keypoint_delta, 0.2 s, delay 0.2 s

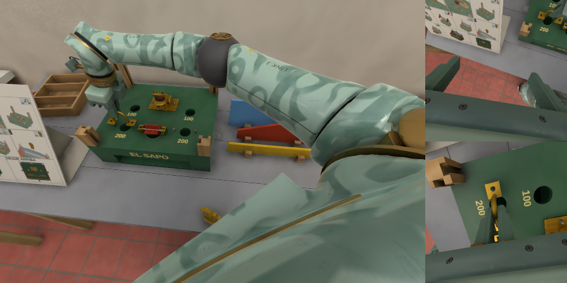R -308 392 394, -20 98 2, 10 0 100, 7. L -431 139 165, -23 90 37, 97 25 1, 110. Base. Head -34 54. Camera 571, 0 81 58, 100 0 0

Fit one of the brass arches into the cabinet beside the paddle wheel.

R501509500499499507498499492 L500500500 B500500500 E500500
